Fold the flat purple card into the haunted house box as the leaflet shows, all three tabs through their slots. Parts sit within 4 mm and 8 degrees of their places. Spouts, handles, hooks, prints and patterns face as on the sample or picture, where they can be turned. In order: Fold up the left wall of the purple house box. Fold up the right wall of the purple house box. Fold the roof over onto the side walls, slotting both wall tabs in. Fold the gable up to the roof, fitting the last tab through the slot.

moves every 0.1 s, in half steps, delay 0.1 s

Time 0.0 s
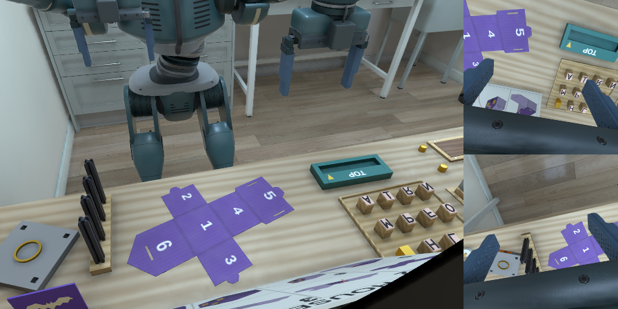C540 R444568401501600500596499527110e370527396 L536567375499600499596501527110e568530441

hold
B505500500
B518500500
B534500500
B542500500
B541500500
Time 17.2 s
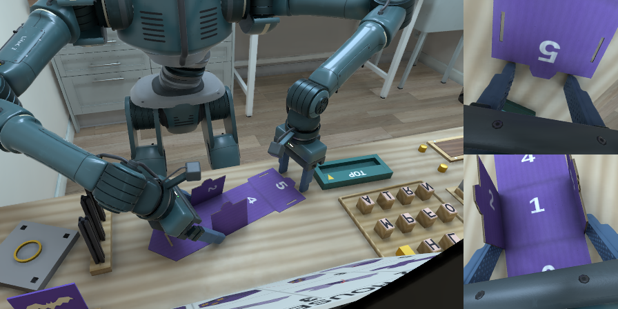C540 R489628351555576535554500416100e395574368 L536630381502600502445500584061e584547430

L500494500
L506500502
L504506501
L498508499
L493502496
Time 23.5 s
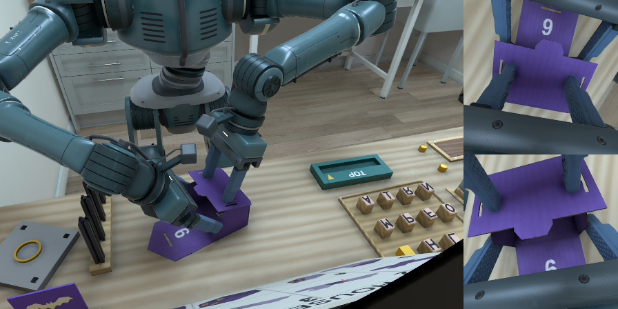C540 R487618350555576534553500415102e393569367 L493609353470594482446499584061e566543411

hold
hold
R494504495497500503505 L500504500
R488510489495500509500 L502506501
R473516482490500518500 L500510500
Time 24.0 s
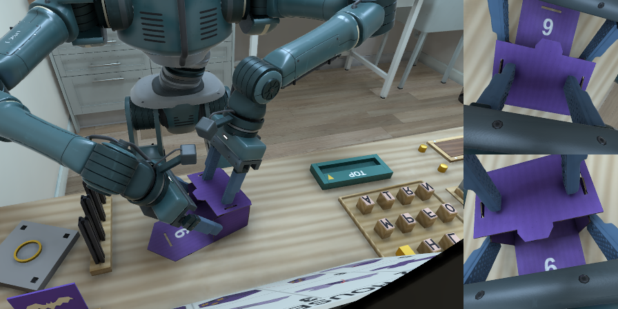C540 R487619349553578533553500415107e393569367 L493610353470594482446499584061e566544411

R460518476483500525463e500468494 L498512499
R450518469479500530500 L498512499497500503500
R450514467481500531500 L500512500496500507500
R453512469481500531500 L502508501492500515500
R457512470481500531500 L502508501489500519500
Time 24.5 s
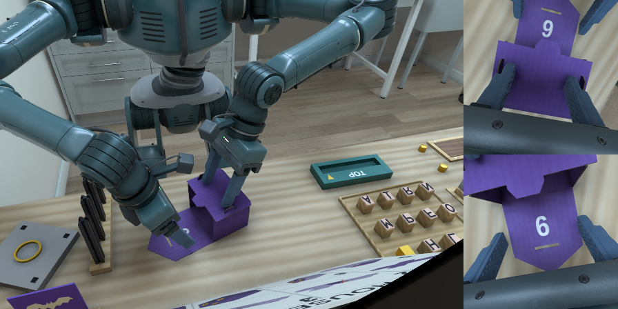C540 R475623342532593520553500415083e393562366 L493611353467592479446500584061e567545412

R460512473480500533500 L502508501487500521500
R463512476481500531500 L502508501489500519500
R466512478481500531500 L502508501492500515500
R472510481482500527500 L500510500496500507500
R484506488488498516500 L500510500
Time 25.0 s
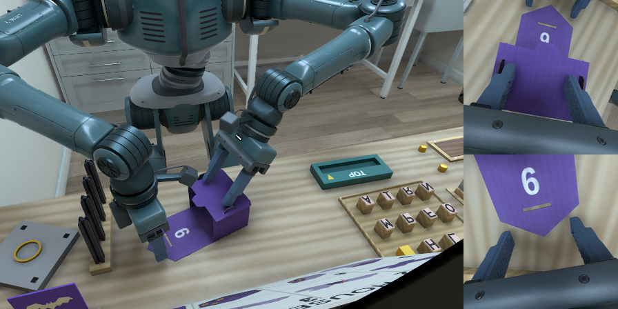C540 R464626335503600502553500415070e396556365 L493611353452582469446500584061e575551418

L500510500502500501500
hold
hold
R503512500 L498510499501500498500
R506522502500502500500 L500510497
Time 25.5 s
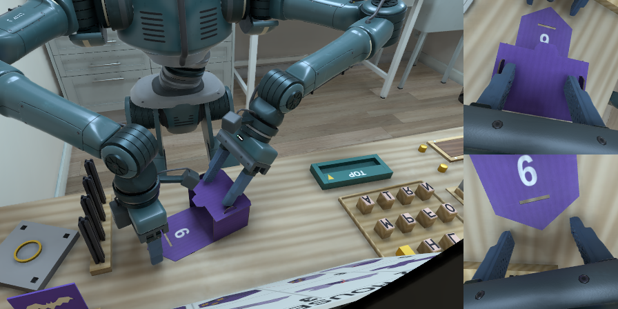C540 R463627335498600498554500416070e398555365 L493611353451581469446500584061e576552419

R510518504
R512508505 L500510497
R512500505
R509496505
R501494498
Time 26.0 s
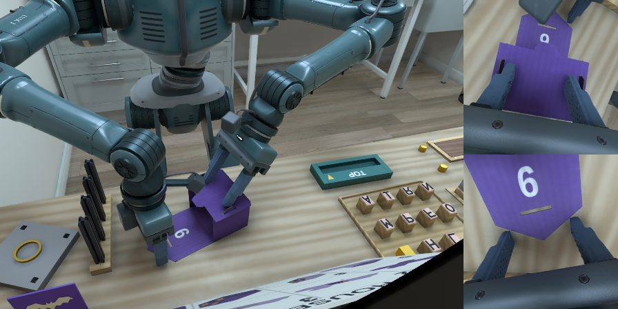C540 R465629336497600498552500415070e400556364 L493611353451581469446500584061e576552419

R495498496
R497504497
R504508501 L500510497
R507504504
R507498504
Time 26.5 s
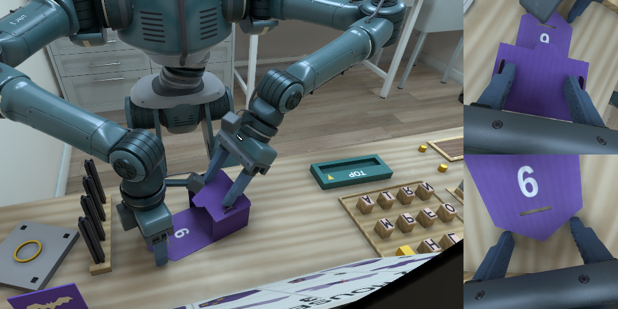C540 R465630335498600498553500415070e400556365 L493611353451581469446500584061e576552419

R507488504
R509478505
R512470505
R515464508503498497500
R519460511506498490500
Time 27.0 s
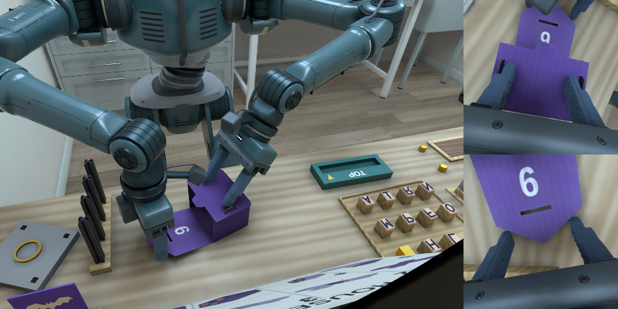C540 R466623336498600498552500415070e400553364 L493611353451581469446500584061e576552419

R525458514512498484500
R531462519516498479500
R537470522518500473500
R541480526519500472500e486510501
R546492527518500470500e492514501
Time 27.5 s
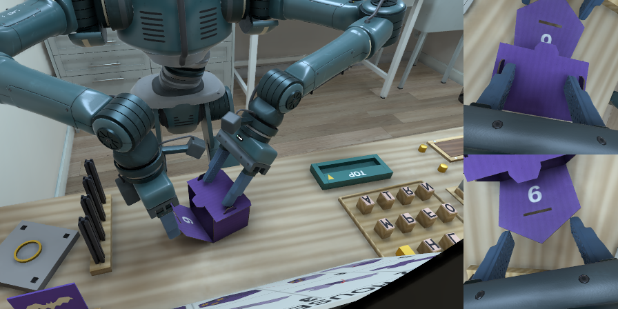C540 R472614340515598509552500415070e396552365 L493611353451581469446500584061e576552419

R541498523518500470500
R530502518518500473500
R522502514513500479500
R519502511509500487500
R516500509504500493500
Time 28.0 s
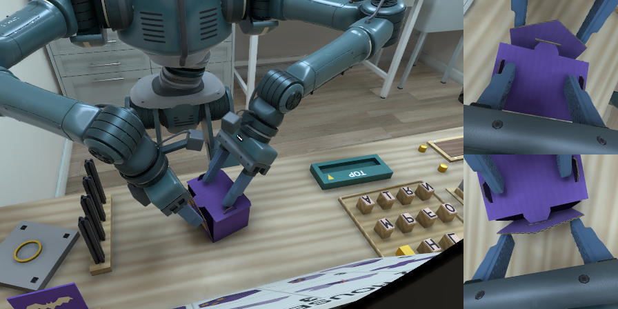C540 R481613346537590523553500415070e394558365 L493611353451581469446500584061e576552419

R515500508503500497500
R512500505
R507500504
hold
hold
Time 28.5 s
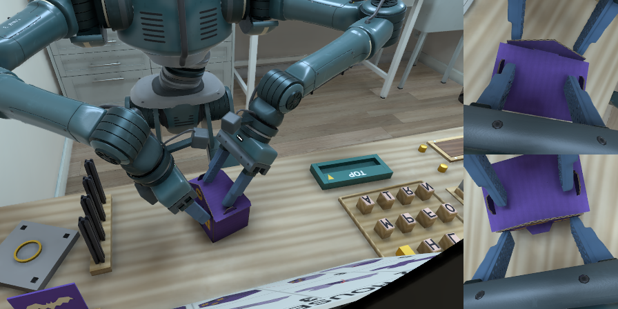C540 R484613347539589524553500415070e395559365 L493611353451581469446500584061e576552419

R504502501
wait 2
R497498497 L497504500
R488492492500500500520 L499496502
R478478486 L503480505
R473462482 L512460508500500500529
R470446482 L524446515e522468527
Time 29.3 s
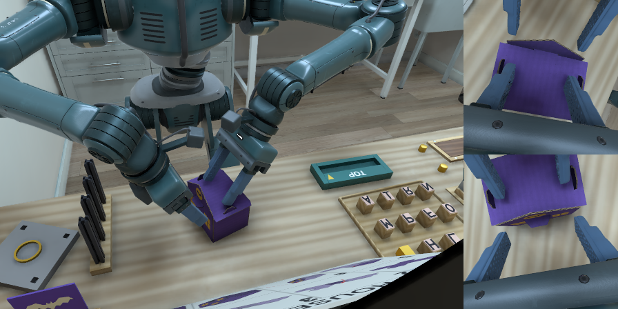C540 R482611346539589524553500415085e394558366 L493609353451582469446499584061e576551419

R472438481 L534438522
R473436482 L539438526
R476438485 L539444526
R481454489 L531456519
R488470492 L522470514
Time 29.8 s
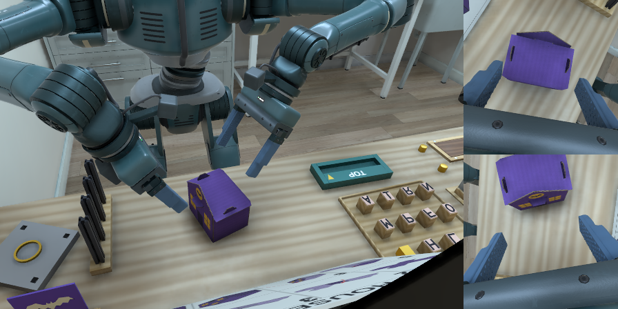C540 R474595341539589524553500415090e389551367 L502593359451581469446500584090e583544429

R495486496 L510486506
hold
hold
hold
L500500500
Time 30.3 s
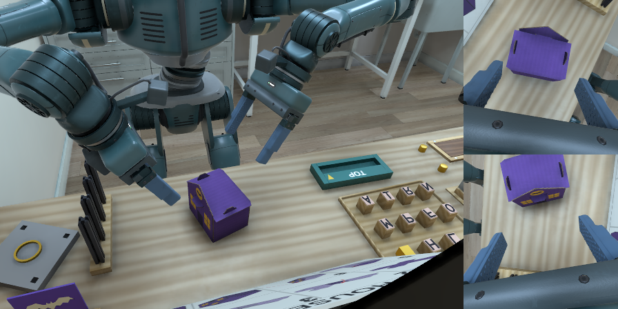C540 R472590340539589524553500415090e389549367 L505589361451582469446499584090e585543432

R500500500
hold
hold
hold
hold
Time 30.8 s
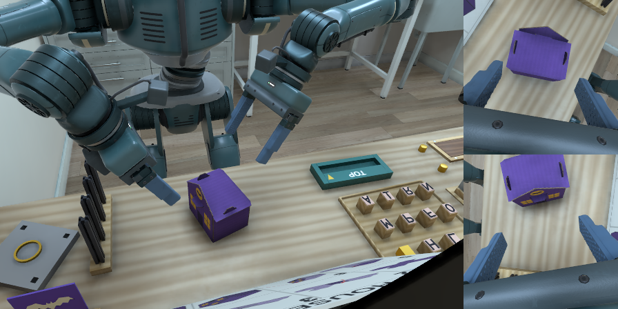C540 R472590340539589524553500415090e389549367 L505589361451582469446499584090e585543432

done
